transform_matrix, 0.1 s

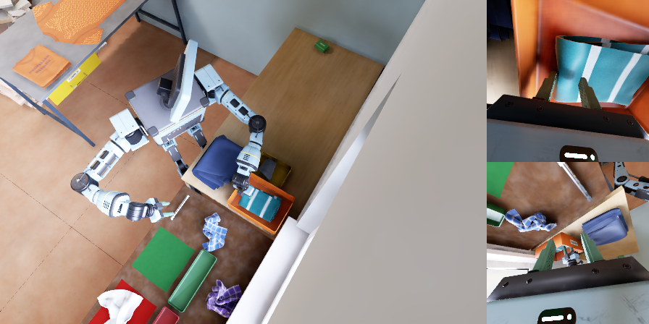R 469 -294 225, 8 56 -82, -99 14 0, 50. L 587 108 47, 14 6 -99, 91 39 15, 44. Base. Camera 1024 -150 1725, -34 20 -92, 56 83 -3
right matrix: -0.115 -0.990 0.077 0.469 -0.814 0.138 0.564 -0.294 -0.569 0.002 -0.822 0.225; gripper: 0.050
left matrix: -0.392 0.910 0.137 0.587 0.920 0.387 0.061 0.108 0.003 0.150 -0.989 0.047; gripper: 0.044
base: 0.000 0.000 0.000

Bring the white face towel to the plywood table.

left matrix: -0.392 0.911 0.131 0.586 0.920 0.387 0.060 0.107 0.004 0.144 -0.990 0.048
